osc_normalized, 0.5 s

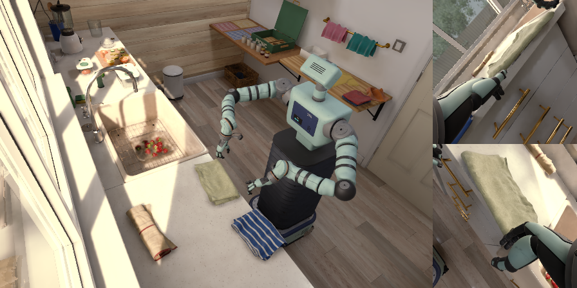R 515 -111 953, -42 -7 -91, 90 14 -42, 28, tips 13 19 105, 18 59 105, 3 60 105. L 488 154 899, 17 -3 -99, -97 17 -17, 0, tips 54 -81 67, 19 -67 88, 4 -71 94. Base. Camera 1176 829 2063, -40 -63 -67, -87 49 6

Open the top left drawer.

[0.000, 0.000, 0.000, 0.000, 0.000, 0.000, 0.30, 0.000, 0.000, 0.000, 0.000, 0.000, 0.000, 0.000, 0.000, 0.000, 0.012, 0.093, -0.200, -0.088, -0.451, 0.000, 1.00, 0.000, 0.000, 0.000, 0.000, 0.000, 0.000, 0.000, 0.000, 0.000, 0.000, 0.000, 0.000]
